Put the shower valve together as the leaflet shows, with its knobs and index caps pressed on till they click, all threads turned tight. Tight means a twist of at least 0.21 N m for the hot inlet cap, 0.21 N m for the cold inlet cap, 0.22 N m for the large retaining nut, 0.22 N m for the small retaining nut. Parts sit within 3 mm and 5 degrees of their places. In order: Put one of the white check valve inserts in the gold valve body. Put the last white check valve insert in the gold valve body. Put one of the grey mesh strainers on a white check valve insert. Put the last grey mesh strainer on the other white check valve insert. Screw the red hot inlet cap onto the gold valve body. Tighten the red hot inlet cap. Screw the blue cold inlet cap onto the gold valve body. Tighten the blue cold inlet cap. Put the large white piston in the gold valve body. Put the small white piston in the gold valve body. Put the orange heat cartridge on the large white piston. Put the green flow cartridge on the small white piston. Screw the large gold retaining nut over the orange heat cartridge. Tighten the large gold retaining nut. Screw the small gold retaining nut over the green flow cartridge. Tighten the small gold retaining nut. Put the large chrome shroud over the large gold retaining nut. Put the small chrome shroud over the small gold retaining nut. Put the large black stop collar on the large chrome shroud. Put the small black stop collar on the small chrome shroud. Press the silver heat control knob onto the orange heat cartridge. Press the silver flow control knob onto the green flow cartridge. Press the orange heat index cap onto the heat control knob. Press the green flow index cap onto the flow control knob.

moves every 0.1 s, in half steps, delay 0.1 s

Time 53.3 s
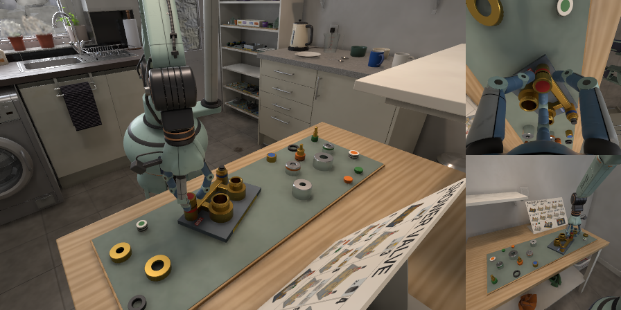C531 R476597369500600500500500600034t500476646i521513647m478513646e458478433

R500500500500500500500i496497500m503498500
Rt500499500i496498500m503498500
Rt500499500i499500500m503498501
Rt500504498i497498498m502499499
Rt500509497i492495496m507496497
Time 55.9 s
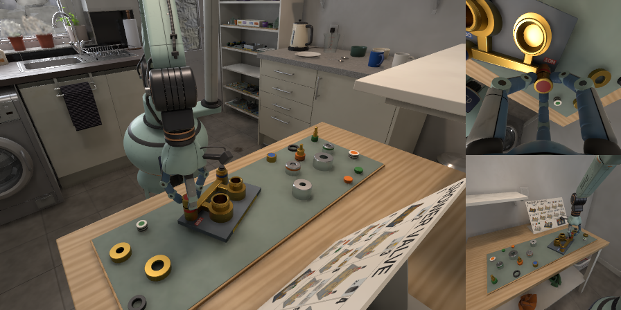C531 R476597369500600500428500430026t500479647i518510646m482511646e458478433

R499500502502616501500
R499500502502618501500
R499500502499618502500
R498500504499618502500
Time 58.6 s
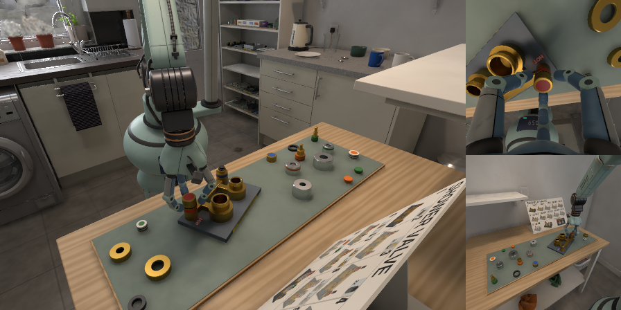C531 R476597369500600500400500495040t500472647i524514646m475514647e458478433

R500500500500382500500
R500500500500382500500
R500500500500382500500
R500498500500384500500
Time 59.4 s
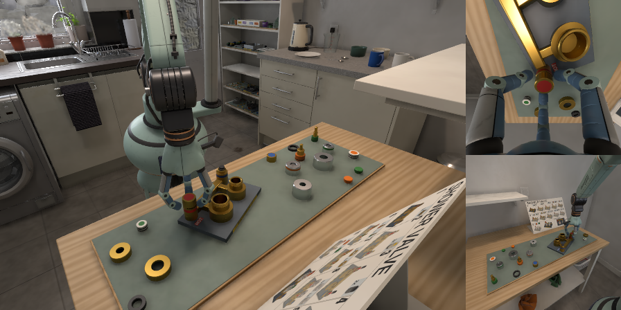C531 R476597369500600499527499404040t500472647i524514646m475514647e458478434

R500500500500382500500
R500500500500382500500
R500500500500382500500
R500500500501382498500
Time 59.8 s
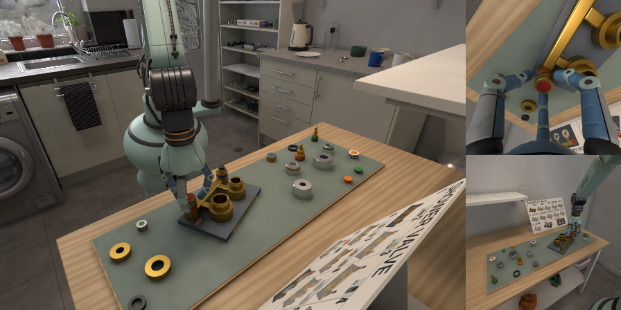C531 R476597369500600500592500460040t500472647i524514646m475514647e458478433

R500500500500382500500
R500500500500382500500
R500500500500384500500
R500500500500382500500
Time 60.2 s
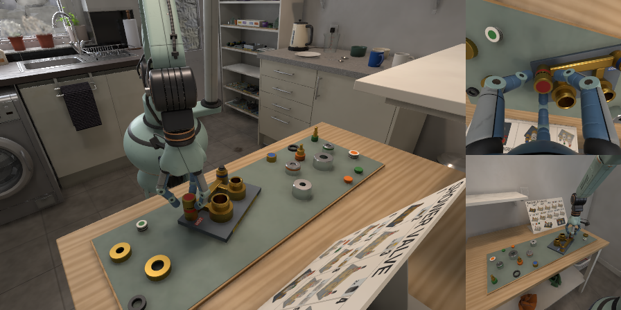C531 R476597369500600500588500547040t500472647i524514646m475514647e458478433

R500500500500384500500
R500500500500382500500
R500500500500408500500t500506500i496498500m504498500
R500500500500456500500
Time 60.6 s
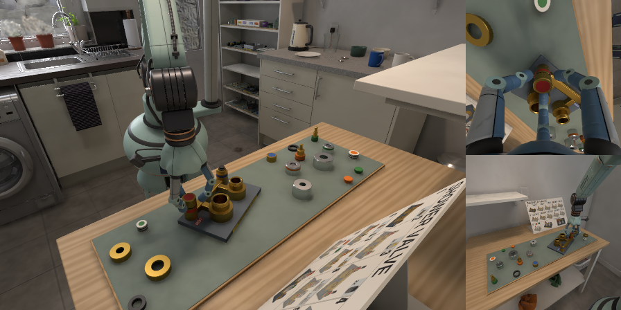C531 R476597369499600500519500598040t500472647i524514646m475514647e458478433

Rt500506500i496498500m504497500
Rt500506500i496498500m504497500
Rt500501499i496498500m504497500
Rt500500499i496497500m505498500
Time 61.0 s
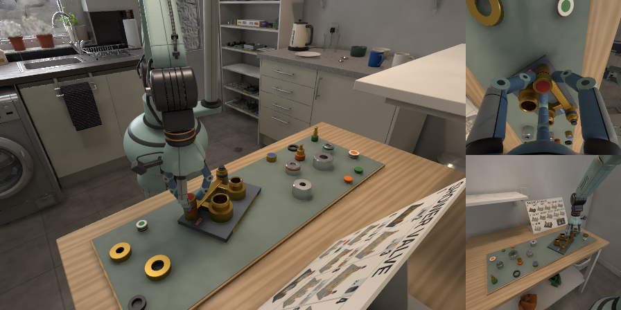C531 R476597369499600500499500600030t500478647i520512647m479512647e458478433

Ri496497500m500500499
Rt500506498i497498498m504498498
Rt500511497i492496496m509495496
Rt500511496i491496495m511494495
R500500500500526500500i491495496
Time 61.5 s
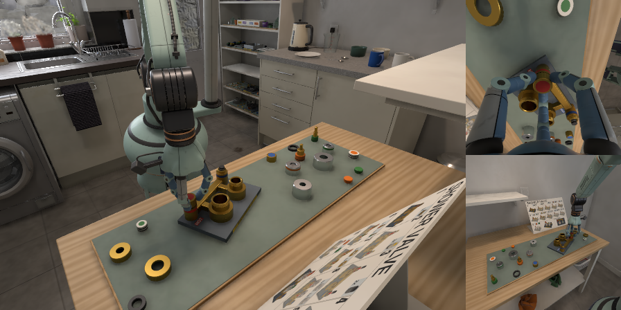C531 R476597369499600500500500600026t500479647i518510646m481511647e458478433

R500500500500574500500t500509497
R499500502500606500500m510493496
R499500502500616500500i490495495m510492495
R500500500500618500500t500510496i489494495m511491495
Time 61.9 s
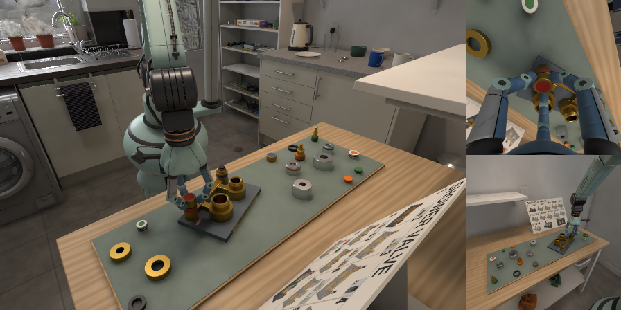C531 R476597369500600500555500583026t500479647i518510646m481511647e458478433

R500500500500618500500t500512495i488493493m513491493
R500500500500618500500i487492493m514490493
R500500500500618500500
R500500500500618500500
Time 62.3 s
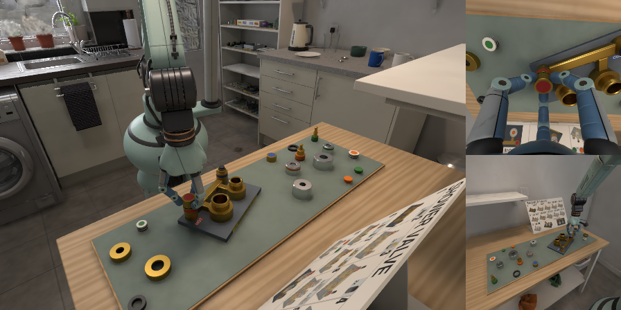C531 R476597369500600500600500509026t500480647i518510646m482511646e458478433

R500500500500618500500i487493493m513490493
R498500499502618501500
R498500499502618501500
R498500499500618500500
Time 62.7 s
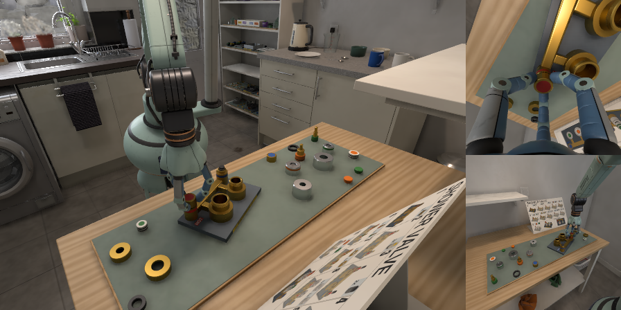C531 R476597369500600500577500436026t500480647i518510646m482511646e458479433

R499500502500618500500
R497500501500618500500
R498500499500616500500
R497500501500616500500
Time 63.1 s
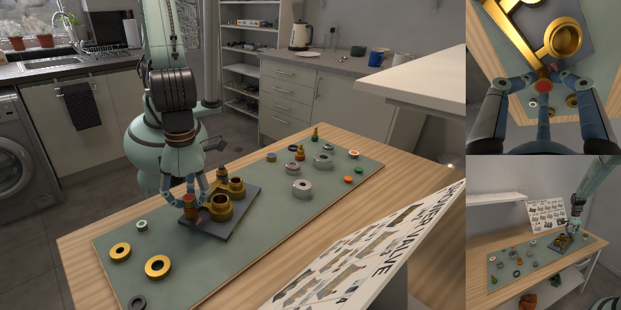C531 R476597369500600500486500401025t500480647i518510646m482511646e458479433

R497500501499618502500
R499500502499618502500i485493493m511489493
R499500502500616500500
R497500501500618500500
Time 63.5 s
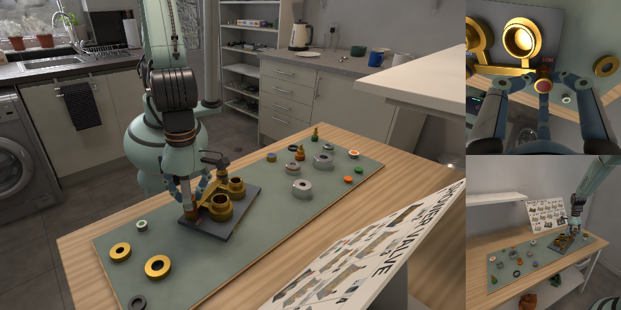C531 R476597369500600500414500448025t500480647i518510646m482511646e458478433

R497500501500618500500
R499500502500618500500
R499500502500618500500
R499500502502620501500
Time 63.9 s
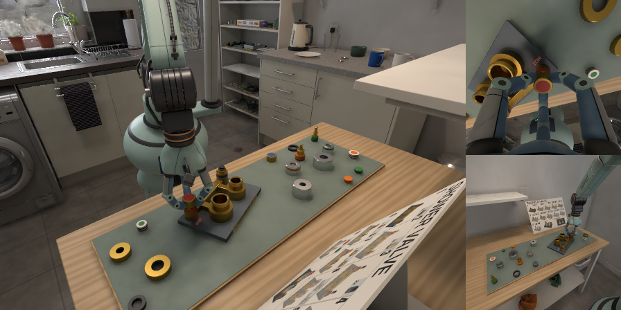C531 R476597369500600500406500534025t500479647i518510646m482510646e458478433

R499500502502618501500
R499500502499590502500
R499500502499542502500
Ri487494494
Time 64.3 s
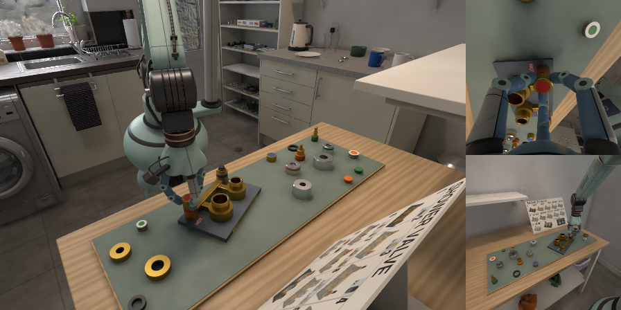C531 R476597369500600499453500589025t500479647i517510646m481510646e458478433

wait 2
Rt500506498i493497497m507495497
Rt500499500i500499500m501500500
Rt500498500i502501500m498501500
Rt500496500i504502500m496502500
Rt500494500i505504500m495503500
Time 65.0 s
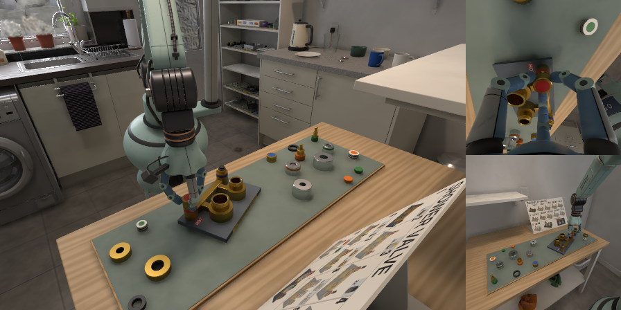C531 R476597369500600500455500589029t500477647i518510646m480511647e458478433

Rt500494499i505503500m495503500
Rt500497499m498502500
hold
R500498500500476500500t500501500
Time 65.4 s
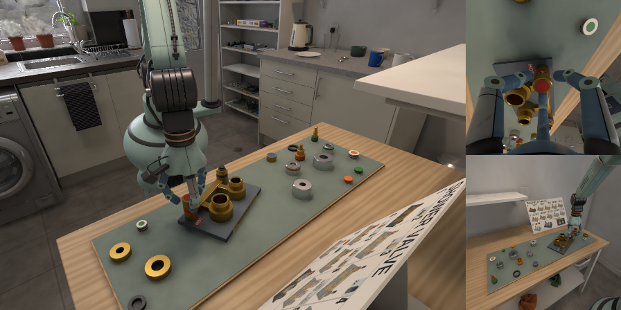C531 R476597369500600500455500589040t500471646i524514646m475514647e458478433

R500500500501432498500
R500500500501404498500
R500500500500394500500
R500500500500392500500
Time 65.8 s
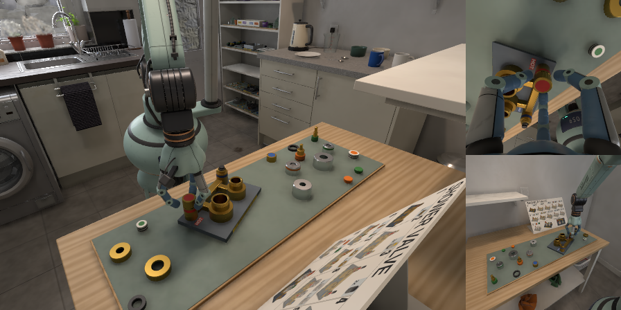C531 R476597369500600500416500554040t500472647i524514646m475514647e458478433

R500500500500394500500
R500500500500394500500
R500500500500392500500
R500500500501392498500
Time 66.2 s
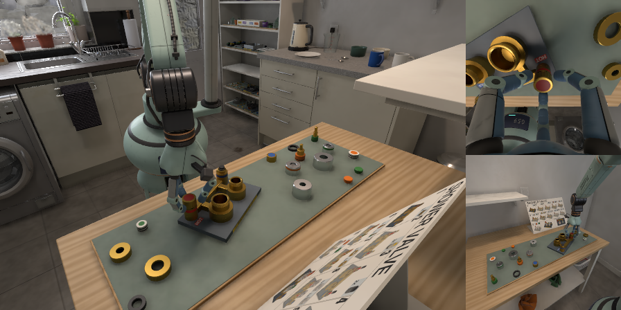C531 R476597369499600500403499476040t500472647i524514646m475514647e458478433

R500500500501392498500
R500500500500394500500
R500500500500392500500
R500500500500394500500
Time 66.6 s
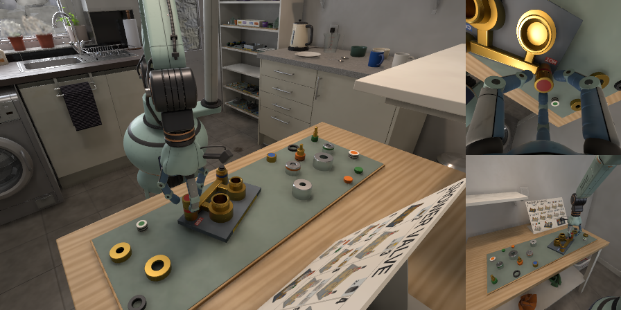C531 R476597369500600500451500413040t500472647i524514646m475514647e458478433

R500500500501392498500
R500500500501394498500
R501500498500392500500
R500500500500394500500
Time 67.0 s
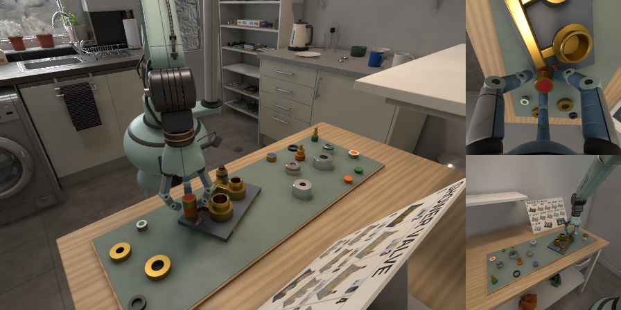C531 R476597369500600500530500405040t500472647i524514646m475514647e458478433

R500500500500392500500
R500500500500418500500t500505500i497498500m504498500
R500500500500460500500
Rt500505500i497498500m504498500
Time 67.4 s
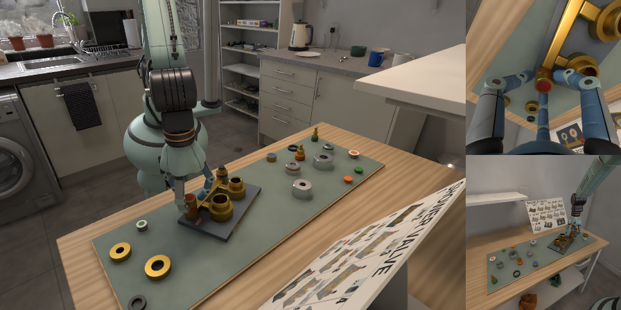C531 R476597369500600500583500444037t500474647i523513646m477513647e458479433

Rt500505500i496498500m504498500
Rt500505500m504498500
Rt500505500i496498500m504497500
Rt500504498i495497498m505497497
Rt500513493i483490491m517490490
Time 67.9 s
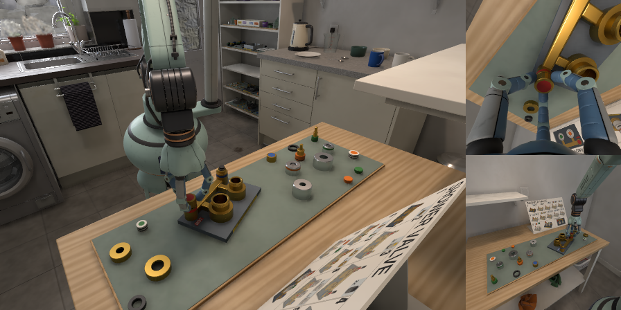C531 R476597369500600500584500445028t500480647i520511647m480511647e458479433

Rt500522487i473484482m528484481
Rt500524486i470483479m530482479
R500498500500522500500i471483480m530483480
R500498500500562500500t500523487
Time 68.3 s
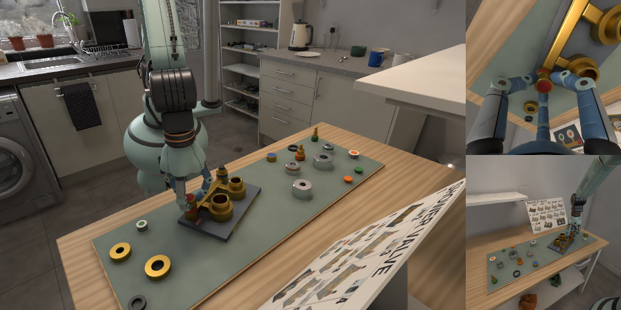C531 R476598369500600500582500443024t500481646i518510645m482511646e458479433

R500498500500590500500
R500498500500598500500i471484480m528482480
R500498500500600500500
R500498500500600500500
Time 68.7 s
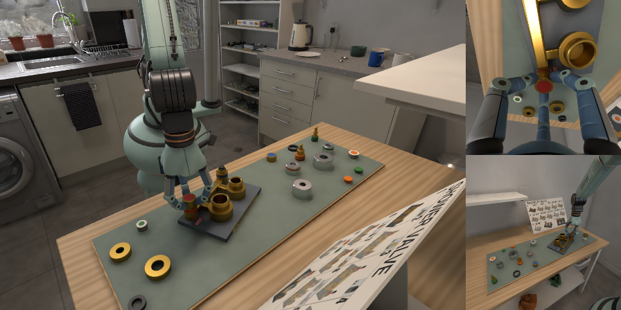C531 R476598369500600500530500405024t500481646i519510646m483511646e458479433

R500498500500600500500
R500498500499598502500
R500498500499600502500i470485480
R498498499500598500500
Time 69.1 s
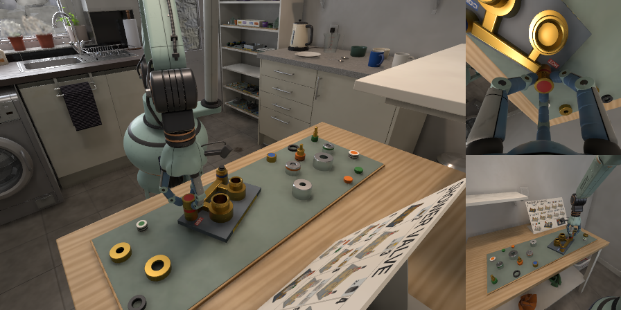C531 R476598369500600500456500410024t500481646i519509645m483511646e458479433

R498498499500598500500
R498498499500600500500
R498498499500588500500
R498498499500570500500i469487480m526481481
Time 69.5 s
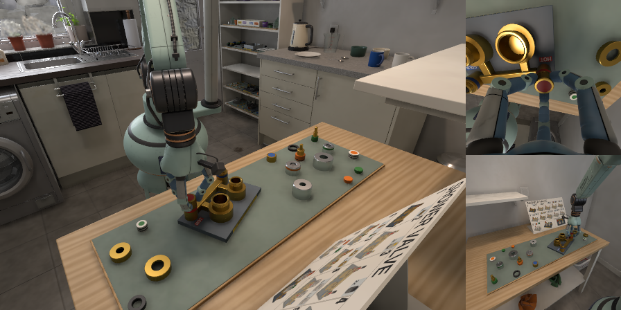C531 R476598369500600500407500463024t500481646i520508645m484512645e458479433

R498498499500554500500
R498498499499546502500i467490480m524479481
R496498498499540502500
R496498498500536500500i466492480m523477481
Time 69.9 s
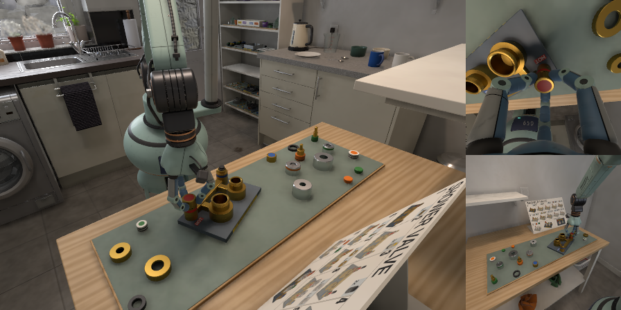C531 R476598369500600500400500502024t500481646i521507645m485513645e458478433

R496498498500532500500
R496498498500530500500m522476481
R496498498500526500500i465493480
R496498498500524500500t501524487i465494480m521475481
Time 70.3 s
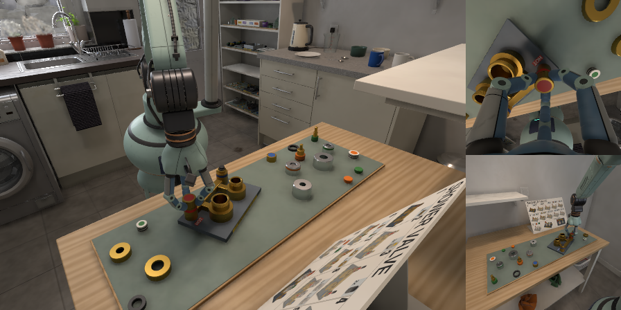C531 R476598369500600500403500524025t500480646i521506645m486513645e458479433

R496498498500520500500
Rt501524487i464495479m520473481
hold
hold
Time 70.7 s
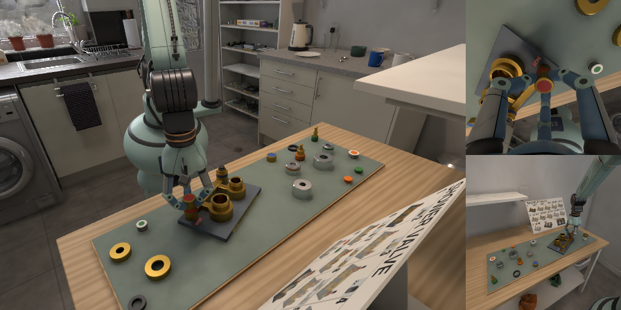C531 R476598369500600500406501534025t500480646i521506645m485514645e458479433

Rt500513494i480496491m512485492
Rt500501500i500500501m501500500
Rt500498500i502501500m498501500
Rt500496500i503503500m496502500
Rt500495500i504505500m494501500
Rt500495499i503506500m493500500
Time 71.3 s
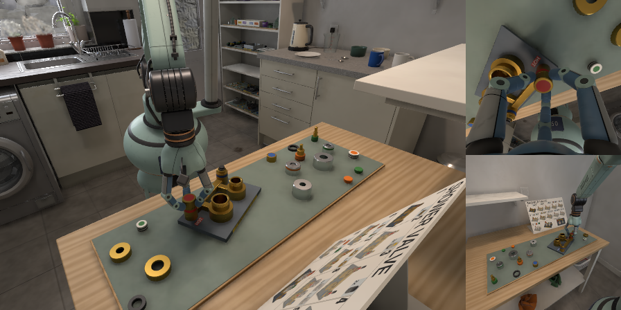C531 R476597369500600500406501534030t500477647i523506646m483516646e458478433

Rt500496500i501505501m494499501
Rt500498500i499504501
hold
Rm499499500
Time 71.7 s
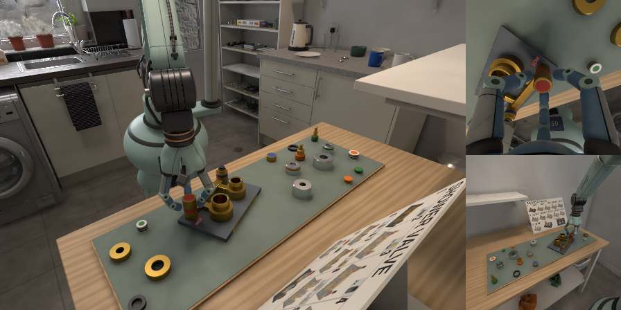C531 R476597369500600500406500535040t500472646i525513646m477515647e458478433

hold
hold
R500474500t500498500i502502500m498501500
R504452505500494500500
R526460532500462500500
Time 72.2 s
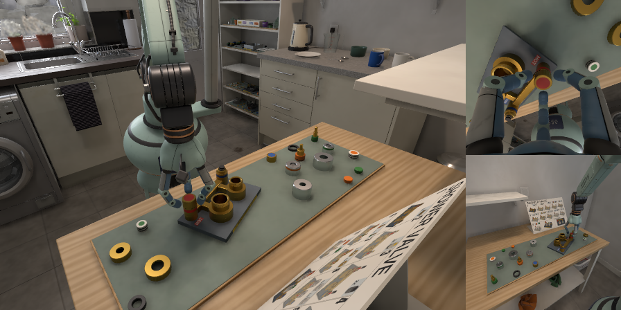C531 R476594369500600499406500534042t500471646i525514647m475514647e457478434

R553480564500428500500
R568494578500410500500
R570502582502406501500
R571504584502402501500
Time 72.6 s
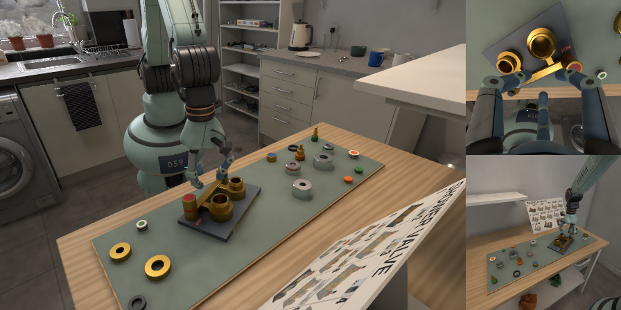C531 R487590383500600499402500480044t500470646i526515647m474515647e458473443

R571504584501404498500
R571504584501404498500
R570506582501404498500
R570516582503404499500
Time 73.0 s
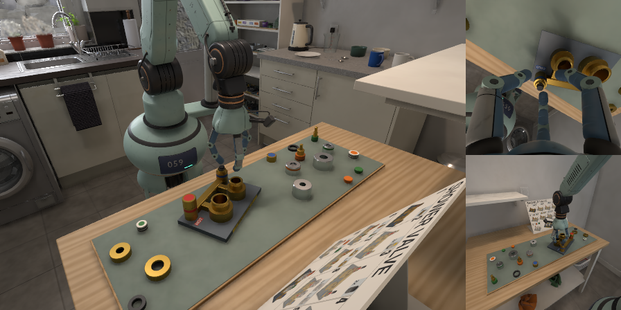C531 R503591401500600499440499420044t500470646i526515647m474515647e461470451

R568528581503406499500
R568532581503406499500
R567534583503406499500
R568534581501406498500
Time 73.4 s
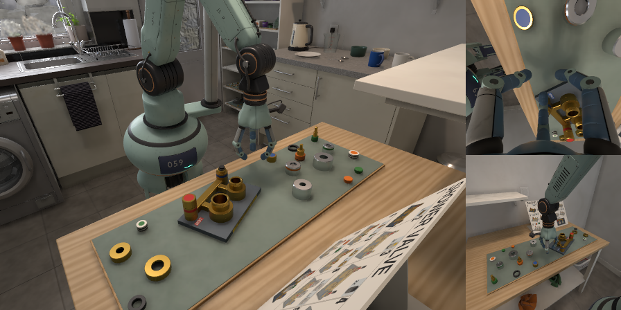C531 R518596419499600499509499400044t500470646i526515647m474515647e467471454

R566532577501410498500
R552524561503430499500
R537518542503452499500
R518510521501474498500
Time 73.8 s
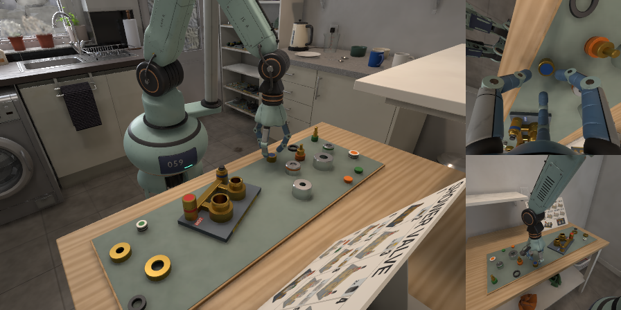C531 R531602434499600499563500422044t500470646i526515647m474515647e477474456

hold
hold
hold
R500512500
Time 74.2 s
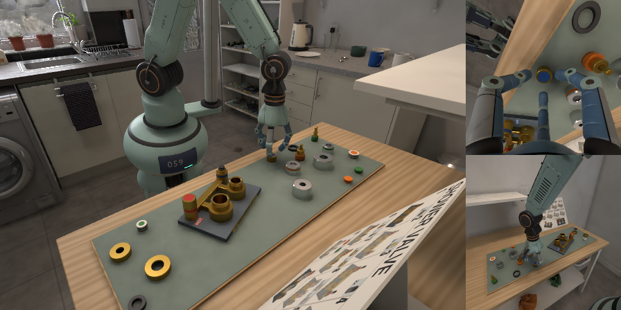C531 R532603436500600499569499427044t500470646i526515647m474515647e479475456

R500522500
R501526498502500501500
R501524498
R500520500
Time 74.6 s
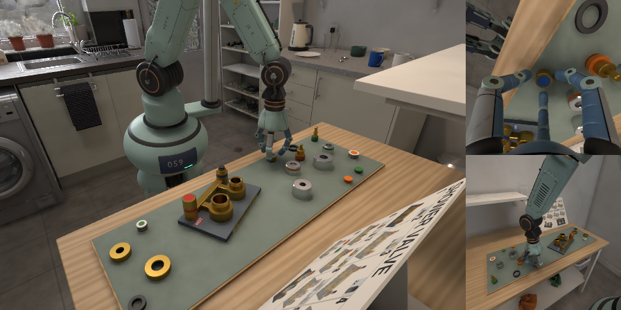C531 R532608435500600500569500427044t500470646i526515647m474515647e481476454

R500512500
hold
hold
Rt500505500i495497500m505497500
hold
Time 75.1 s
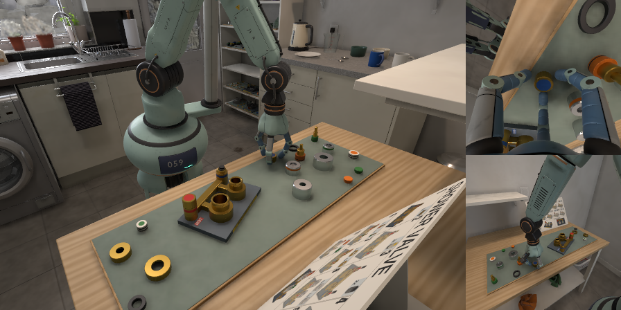C531 R532610435500600500569500427044t500470646i526515647m474515647e483478453

hold
Rt500505500i495497500m505497500
Ri495497500m505497500
Rt500504500i495497500m505497500
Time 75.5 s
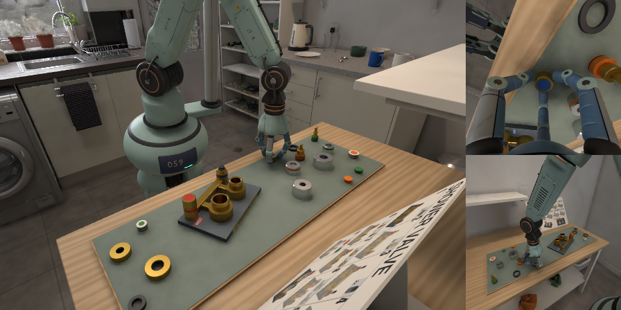C531 R532610435500600500569500427033t500475646i521513647m479512647e483478453

Rt500505500i499499499m502499499
Rt500504498i494496497m506497497
Rt500511495i485491492m515491492
Rt500517491i476486486m523486486
